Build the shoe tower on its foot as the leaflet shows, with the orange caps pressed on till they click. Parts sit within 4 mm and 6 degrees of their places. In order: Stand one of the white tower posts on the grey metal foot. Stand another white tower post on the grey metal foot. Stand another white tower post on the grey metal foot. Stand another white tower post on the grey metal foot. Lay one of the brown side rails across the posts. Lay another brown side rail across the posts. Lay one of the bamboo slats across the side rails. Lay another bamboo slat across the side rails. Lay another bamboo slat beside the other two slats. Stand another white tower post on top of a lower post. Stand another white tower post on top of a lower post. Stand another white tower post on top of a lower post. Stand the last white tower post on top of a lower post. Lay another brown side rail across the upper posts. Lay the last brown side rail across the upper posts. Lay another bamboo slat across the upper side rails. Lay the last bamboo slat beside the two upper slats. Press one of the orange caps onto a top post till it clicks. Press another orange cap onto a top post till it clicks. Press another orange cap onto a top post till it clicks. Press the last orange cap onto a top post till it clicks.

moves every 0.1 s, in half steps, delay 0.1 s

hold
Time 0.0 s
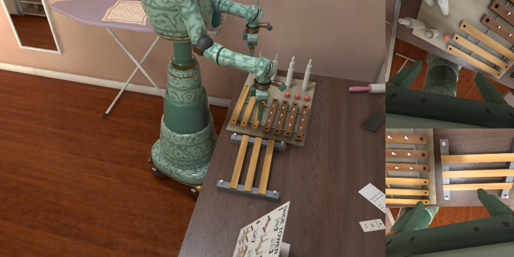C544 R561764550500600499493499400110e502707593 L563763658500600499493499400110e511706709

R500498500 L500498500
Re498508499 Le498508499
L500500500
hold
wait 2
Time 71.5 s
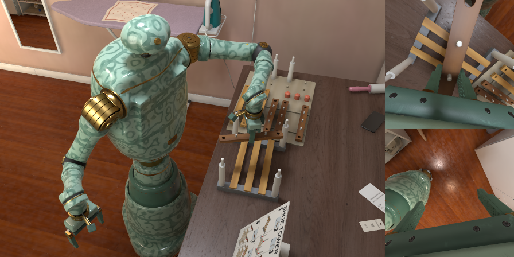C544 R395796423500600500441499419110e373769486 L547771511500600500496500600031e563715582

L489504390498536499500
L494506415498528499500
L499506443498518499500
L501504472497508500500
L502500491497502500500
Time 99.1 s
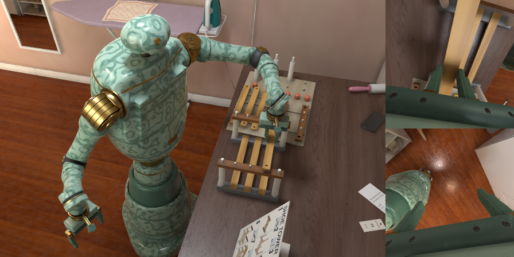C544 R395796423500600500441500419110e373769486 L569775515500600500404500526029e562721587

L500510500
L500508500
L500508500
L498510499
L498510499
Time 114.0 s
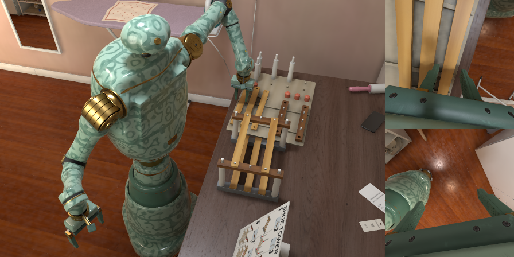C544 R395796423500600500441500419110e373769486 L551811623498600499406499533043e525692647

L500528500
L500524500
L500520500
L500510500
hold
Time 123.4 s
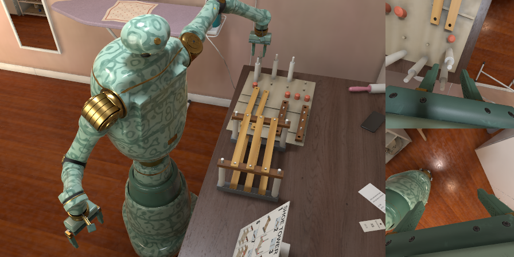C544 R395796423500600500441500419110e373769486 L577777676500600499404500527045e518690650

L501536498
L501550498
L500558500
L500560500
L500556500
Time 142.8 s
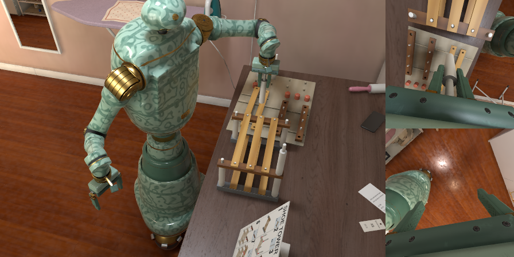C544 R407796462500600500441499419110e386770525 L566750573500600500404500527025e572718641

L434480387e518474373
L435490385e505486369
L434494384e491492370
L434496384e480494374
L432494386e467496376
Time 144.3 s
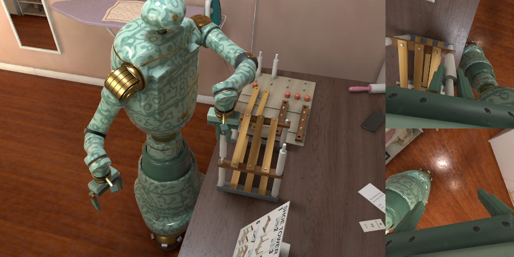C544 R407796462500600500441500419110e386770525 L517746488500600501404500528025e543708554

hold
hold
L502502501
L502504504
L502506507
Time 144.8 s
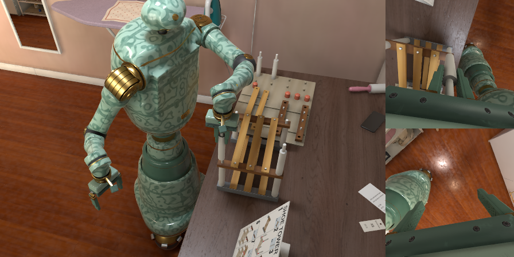C544 R407796462500600500441500419110e386770525 L516746487500600499404500528025e542708553

L502508507
L502508507
L502506507
L502506510
L502508510
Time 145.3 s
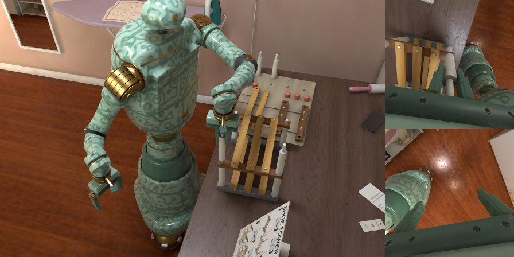C544 R407796462500600500441500419110e386770525 L517748489500600499404500527025e544710555

L502508507500500503500
L502508507
L502508507
L500508506
L500508503
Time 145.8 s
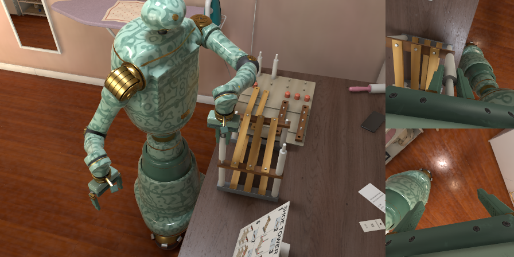C544 R407796462500600500441500419110e386770525 L518751491499600499404499528025e546712556

L500510503
L499510502
L500510500
L500510500
L499510502
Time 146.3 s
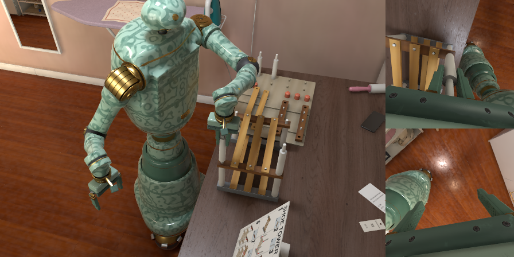C544 R407796462500600500441500419110e386770525 L518753491499600500404499528025e546714557

L499510502
L500512500
L500512500
L499510502
L499508502
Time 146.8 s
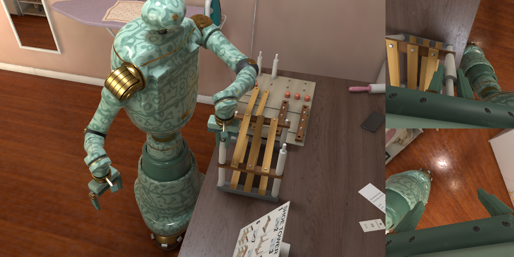C544 R407796462500600500441500419110e386770525 L518757491499600500404499527025e546716557

hold
hold
hold
L500500500
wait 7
L500500500500500500520
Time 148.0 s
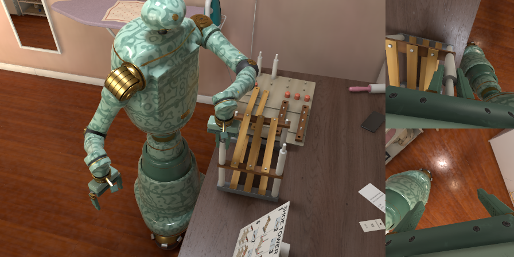C544 R407796462500600500441500419110e386770525 L518757491499600500404499527025e546717557

hold
hold
hold
L499496502
L499478502
L502456504
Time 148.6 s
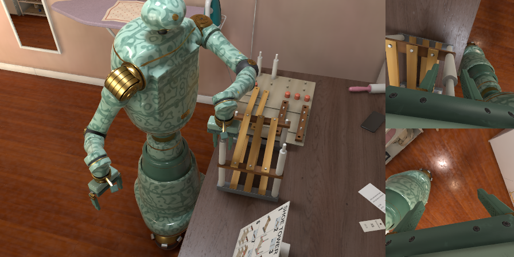C544 R407796462500600500441500419110e386770525 L517757491499600500404499527045e546717557

L513444527
L528446556
L543472588
L553500610500500500500e580508591
L555518619e574522604
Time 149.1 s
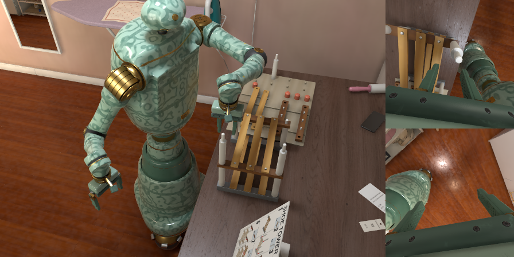C544 R407796462500600500441500419110e386770525 L523746502499600499404500528045e556708566

L554522621e565522612
L554522621e554518615
L553522622e546518624
L553522622e533520630
L553522622e519518633
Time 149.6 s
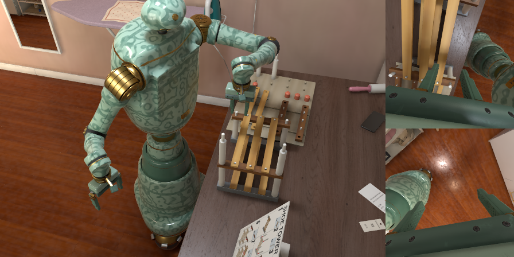C544 R407796462500600500441500419110e386770525 L538751534499600498404500528045e573714597

L551522624e507516638
L548522624e493514642
L548522624e478512648
L548522624e462502647
L547522626e447490647
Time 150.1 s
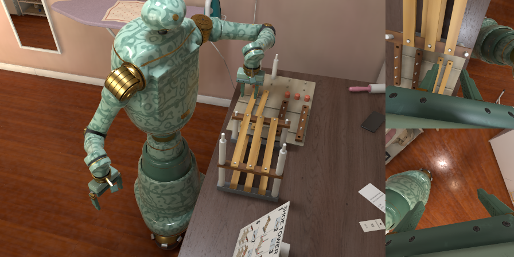C544 R407796462500600500441500419110e386770525 L550756564499600498404499528045e573719636

L546522627
L545522629504500498500
L543520627
L541518623
L540518625
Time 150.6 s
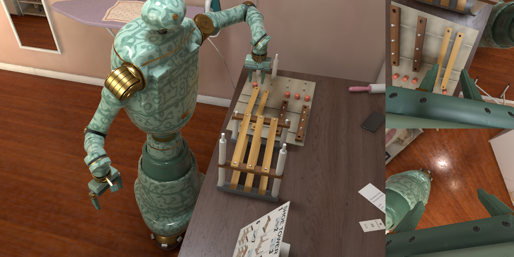C544 R407796462500600500441500419110e386770525 L564763601499600499404499527045e554707673

L539518626e413410552
L536518626
L534518625
L530520627
L527520627e452480516
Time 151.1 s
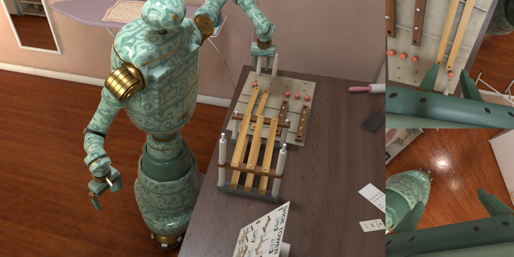C544 R407796462500600500441500419110e386770525 L574768632499600499404500527045e532685687

L526520629e461494514
L523518629e470498511
L519518625e479506509
L514518621e485512508
L509518611
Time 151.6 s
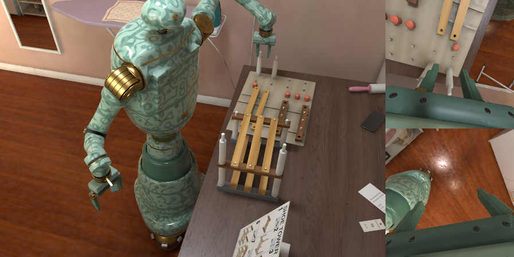C544 R407796462500600500441500419110e386769525 L581774670500600499404500527045e522682690

L506514585
L503510558
L501504530
hold
hold
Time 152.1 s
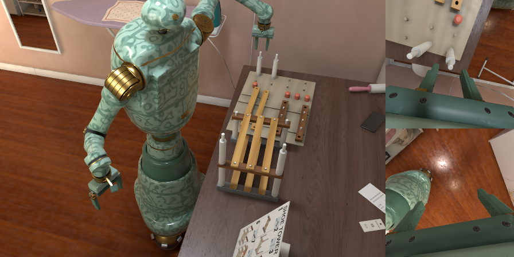C544 R407796462500600500441500419110e386769525 L583777691500600499404500527045e520685692

hold
hold
hold
L501500498
hold
hold
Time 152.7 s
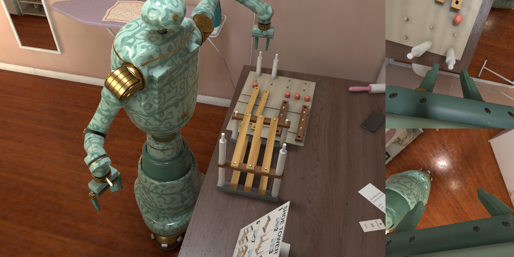C544 R407796462500600500441500419110e386769525 L583777691500600499404500527045e521685692

hold
L498518499
L496536499
L498550499
L497558500502500501500
L498560499
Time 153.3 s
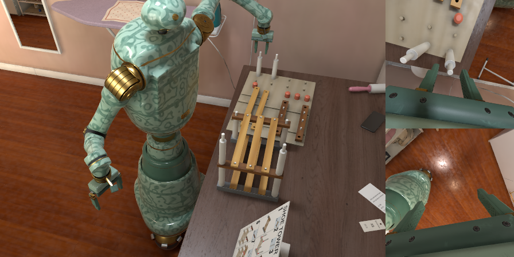C544 R407796462500600500441500419110e386769525 L583784690500600499404500527045e523688691

L498556499500500500500
L500544500
L499530502
L499514502
L500504500
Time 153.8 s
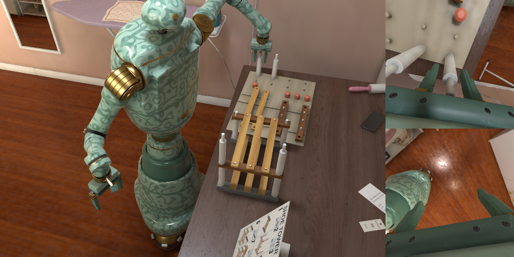C544 R407796462500600500441500419110e386769525 L582798690499600499404499527045e530693690

hold
L500498500500500500460
L500498500500500500460
L500500500500500500460
L500500500500500500490
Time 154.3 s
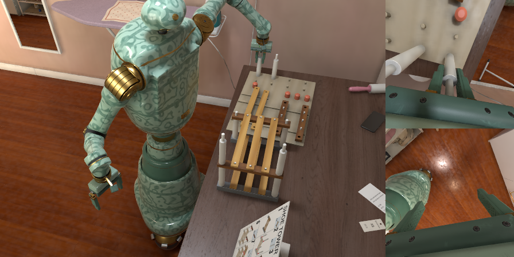C544 R407796462500600500441500419110e386769525 L583798690499600500404499527025e530693690

L500500500500500500490
L500500500500500500490
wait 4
L498476499
L498448496
L501428474
L508422446e475474505
L511436411
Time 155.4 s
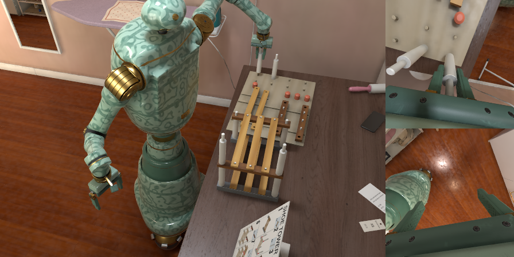C544 R407796462500600500441499419110e386769525 L583789688500600500404500527025e526689691

L513454384
L509462373
L505462372
L497464373
L491464373e537520487
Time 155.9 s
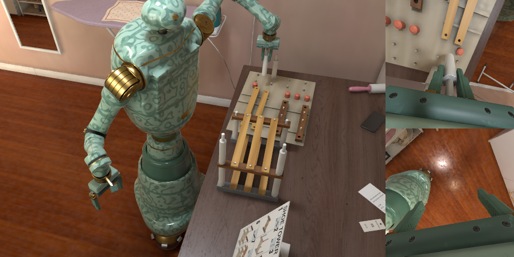C544 R407796462500600500441499419110e386769525 L585775659499600500404499527025e529686689

L484464375e543530484
L478462375
L471464377
L466464378
L458464381
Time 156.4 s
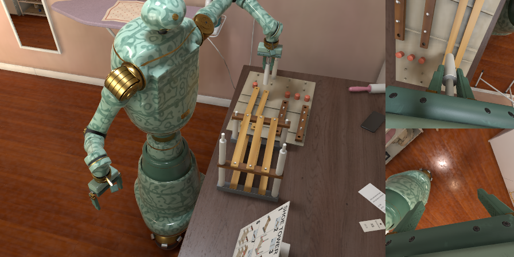C544 R407796462500600500441499419110e386769525 L581766628499600500404499527025e541693684

L451464383
L445464386498500499500
L441464388e577562405
L434464390499500502500
L429462393
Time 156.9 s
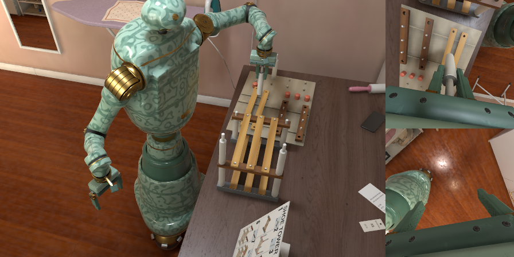C544 R407796462500600500441499419110e386769525 L568756596500600499404500528025e561711665

L423462399
L418466405
L417476412
L422486422e519486381
L439496442
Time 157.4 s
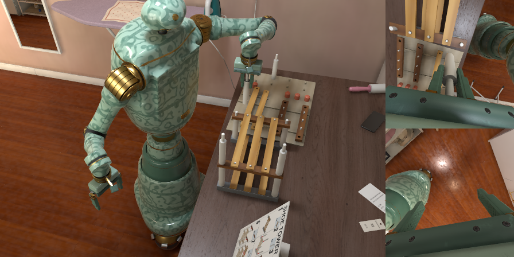C544 R407796462500600500441499419110e386769525 L546746567500600500404500528025e576709630

L458502460
L477502480
hold
hold
hold
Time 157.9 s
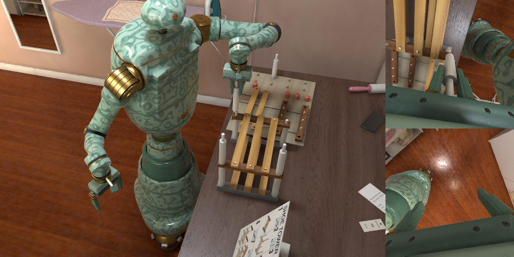C544 R407796462500600500441500419110e386769525 L536745557499600500404500528025e577708615

L500500500
hold
L500502503
L502504504
L503506505
L502508507
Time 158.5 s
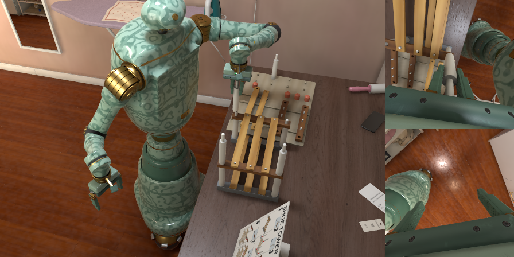C544 R407796462500600500441500419110e386769525 L536746558499600500404499528025e577709616

L502508507
L502506507
L502506507
L502508507
L503508505
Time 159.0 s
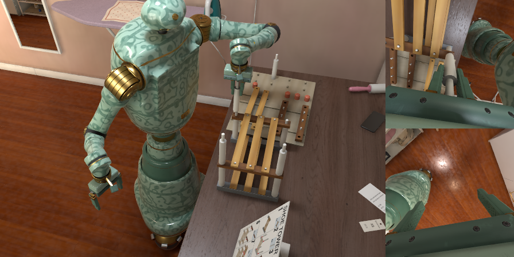C544 R407796462500600500441500419110e386769525 L537748559499600500404499528025e577711618

L503506505
L502506507
L502508507
L502510504
L500508503
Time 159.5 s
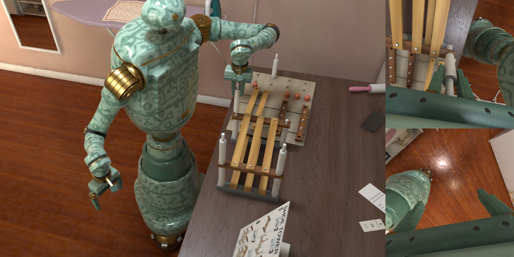C544 R407796462500600500441500419110e386769525 L537750561499600500404499528025e576713620

L500508500
L500510500
L499510502
L499510502
L500510500e497516497
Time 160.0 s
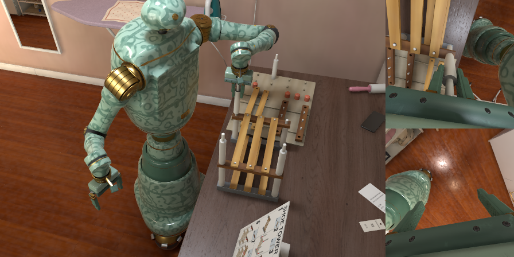C544 R407796462500600500441500419110e386769525 L538753561499600500404499528025e576715621

L500510500
L500508500
L500508500
L499510502
L499510502
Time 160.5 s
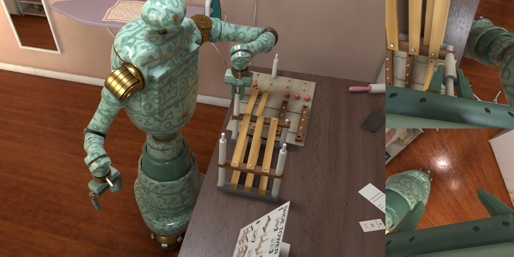C544 R407796462500600500441500419110e386769525 L538756561499600500404499528025e575718621

L500508500
hold
L500500500
hold
hold
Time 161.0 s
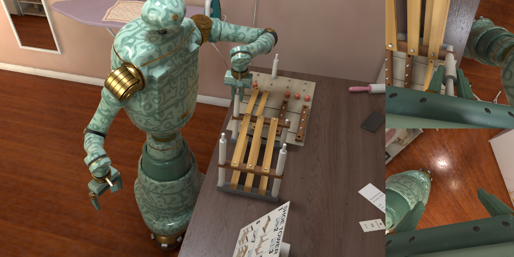C544 R407796462500600500441500419110e386770525 L538757561499600500404499528025e575719621

hold
hold
hold
L500500500500500500520
hold
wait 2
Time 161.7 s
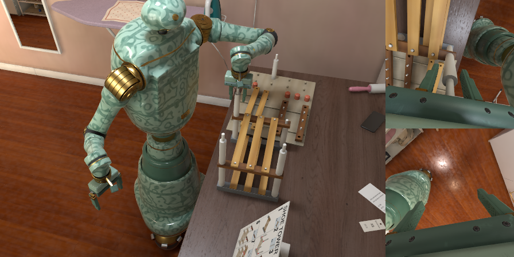C544 R407796462500600500441500419110e386770525 L538757561499600500404499528045e575719621

L499490502
L500466500
L502438501
L506412508
L520412526e504430530
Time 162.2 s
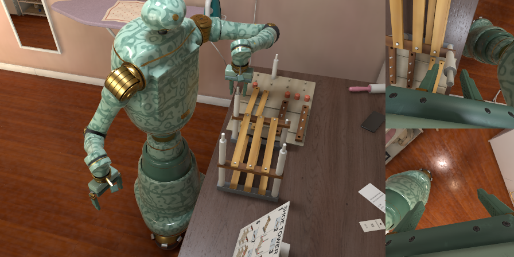C544 R407796462500600500441500419110e386770525 L538750561499600500404499528045e576713621

L545448558e493470578
L567490585e480506620
L576520598e463524637
L578534602e447526637
L577538604
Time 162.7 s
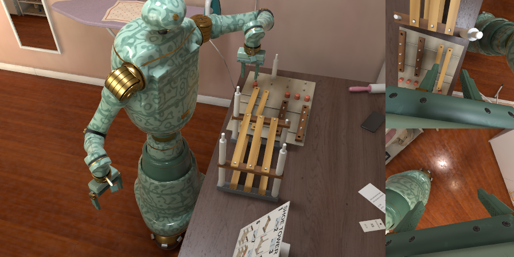C544 R407796462500600500441500419110e386770525 L551740578499600499404499528045e573706644

L574538604
L574538607
L571538607503500497500
L570536608
L567536609
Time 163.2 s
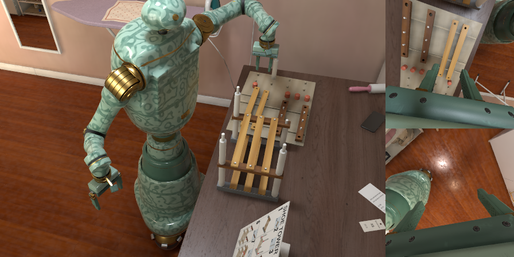C544 R407796462500600500441500419110e386770525 L573752608499600499404499528045e553703675

L566538610
L563538610
L560536613
L555536617e470490516
L551538618e478500513
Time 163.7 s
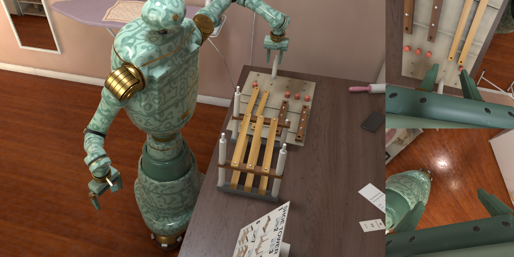C544 R407796462500600500441500419110e386770525 L590762638499600499404499528045e538692685

L547538617
L541538620
L534538620
L525534612
L517530599
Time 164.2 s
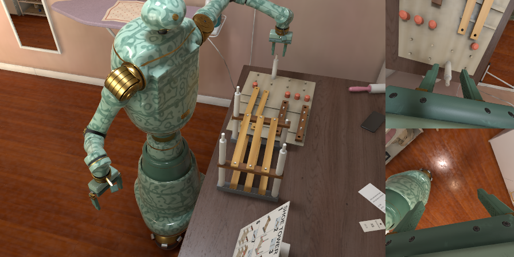C544 R407796462500600500441500419110e386769525 L602772669500600499404500528045e535693687

L510522574
L505514546
L502506523
hold
hold
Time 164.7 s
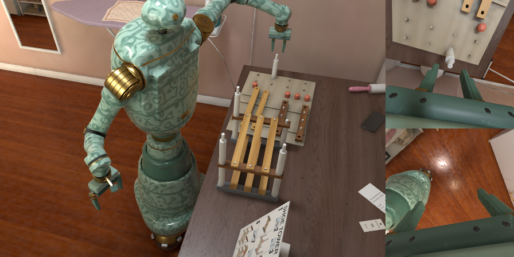C544 R407796462500600500441500419110e386769525 L604776683500600499404500528045e536694687

L498518499
L498538499
L500554500
L500564500502500501500
L498564499
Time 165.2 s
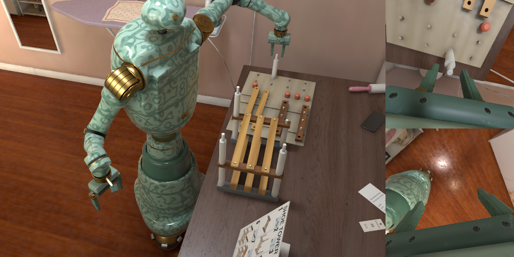C544 R407796462500600500441500419110e386769525 L604785683500600499404500527045e539696686

L497560500500500500500
L499546502
L500532500
L498516499
hold
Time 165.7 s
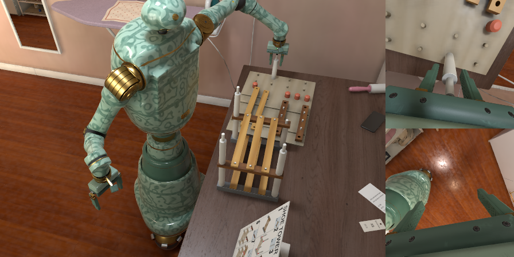C544 R407796462500600500441500419110e386769525 L604798683499600499404499527045e544702682

hold
hold
L500500500500500500460
L500500500500500500460
L500500500500500500464
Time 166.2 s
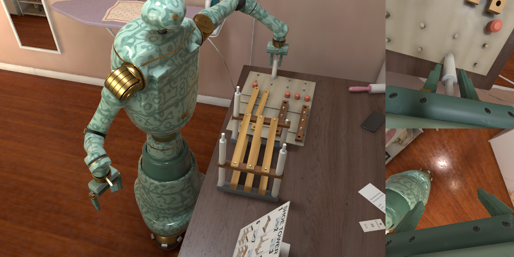C544 R407796462500600500441500419110e386769525 L603799683500600500404500527025e544702682

hold
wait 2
L500476500
L500450497
L497428476
L495422451e473478516
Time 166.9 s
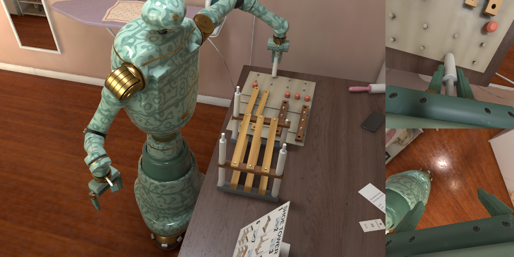C544 R407796462500600500441500419110e386769525 L603792682500600500404500527025e542700684

L491434418e484486510
L491452391e496494502
L490462380
L490462377
L488462376
